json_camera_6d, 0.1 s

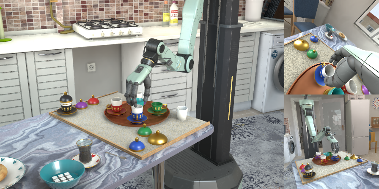R -12 28 1604, -1 95 32, -69 22 -69, 57, tips 20 18 148, 31 94 150, 8 94 150, -13 49 79. Base. Camera 671, 0 -94 -33
{"arm": {"position": [-0.012, 0.028, 1.604], "rotation": [0.721, 0.227, -0.654, -0.693, 0.225, -0.685], "gripper": 0.057, "thumb": [0.020, 0.018, 0.148], "index": [0.031, 0.094, 0.150], "middle": [0.008, 0.094, 0.150], "ring": [-0.013, 0.049, 0.079]}, "base": [0.000, 0.000, 0.000]}

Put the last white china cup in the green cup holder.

{"arm": {"position": [0.030, 0.018, 1.608], "rotation": [0.721, 0.228, -0.654, -0.693, 0.228, -0.684], "gripper": 0.057, "thumb": [0.020, 0.018, 0.148], "index": [0.031, 0.094, 0.150], "middle": [0.008, 0.094, 0.150], "ring": [-0.014, 0.049, 0.080]}, "base": [0.000, 0.000, 0.000]}
